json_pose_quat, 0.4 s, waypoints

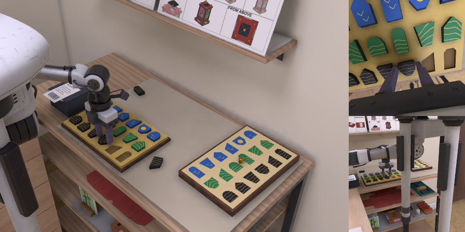R 561 18 851, 0 0 -100, -21 -98 0, 44. Base. Camera -192 -720 1722, 68 42 -61, 53 -85 1
{"arm": {"position": [0.561, 0.018, 0.851], "rotation": [0.002, 0.994, -0.105, -0.001], "gripper": 0.044}, "base": [0.000, 0.000, 0.000]}

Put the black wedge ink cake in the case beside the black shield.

{"arm": {"position": [0.574, -0.135, 0.862], "rotation": [0.003, 0.997, 0.082, 0.000]}}
